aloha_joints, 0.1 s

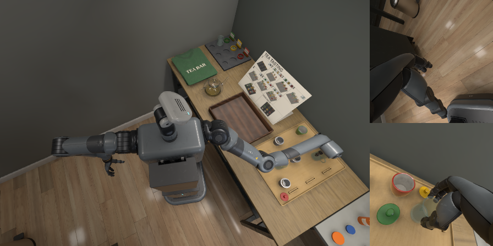R joints -40 47 67 61 44 -58 15, -67 -892 925, -2 1 -100, 3 -100 -1, 49, tips 16 12 124, 26 77 125, 6 78 124, -13 40 62. L joints 16 95 -94 94 -94 34 -64, 97 473 682, -15 -50 -85, 44 -80 40, 96, tips 17 13 122, 29 -106 123, 6 -107 125, -18 -107 121. Torso joints 691. Base. Camera -219 -55 2000, 42 -2 -91, -14 -99 -4
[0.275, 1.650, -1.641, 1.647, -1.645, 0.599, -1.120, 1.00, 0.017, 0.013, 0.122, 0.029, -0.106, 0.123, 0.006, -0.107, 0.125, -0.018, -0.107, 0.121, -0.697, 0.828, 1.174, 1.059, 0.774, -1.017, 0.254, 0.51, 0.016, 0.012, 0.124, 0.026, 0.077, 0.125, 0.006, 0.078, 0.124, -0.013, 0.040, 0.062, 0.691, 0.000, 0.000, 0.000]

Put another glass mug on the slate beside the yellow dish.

[0.275, 1.650, -1.641, 1.647, -1.644, 0.599, -1.121, 1.00, 0.017, 0.013, 0.122, 0.029, -0.106, 0.123, 0.006, -0.107, 0.125, -0.018, -0.107, 0.121, -0.698, 0.829, 1.175, 1.061, 0.775, -1.019, 0.255, 0.35, 0.018, 0.028, 0.122, 0.025, 0.068, 0.124, 0.006, 0.069, 0.123, -0.013, 0.040, 0.059, 0.691, 0.000, 0.000, 0.000]
